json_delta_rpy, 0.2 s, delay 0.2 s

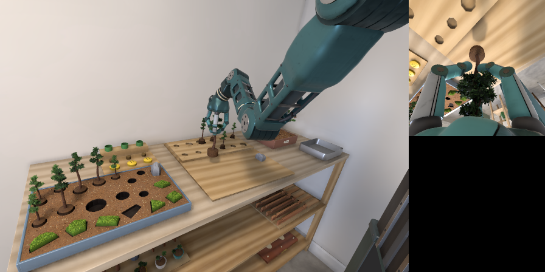R 453 -365 178, 0 0 -100, -99 16 0, 13, tips 0 -19 151, 9 5 150, -13 7 150. Base. Camera 94 365 477, 46 -81 -37, -84 -53 10

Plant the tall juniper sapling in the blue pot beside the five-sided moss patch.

{"arm": {"position": {"x": 9.8, "y": 46.8, "z": 4.5}, "rotation": {"roll": 0.0, "pitch": -0.3, "yaw": 8.1}, "grip": 0.00}}
